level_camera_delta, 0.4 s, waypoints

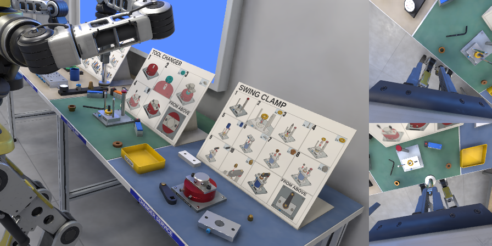R -241 287 1137, 0 100 -1, 61 0 -79, 11. L -461 371 1312, -1 100 0, 91 1 -41, 42. Base. Camera 567, 5 40 92, 99 -12 0

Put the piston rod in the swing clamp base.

R499499499500500500489 L499500499500500500500 B517500501
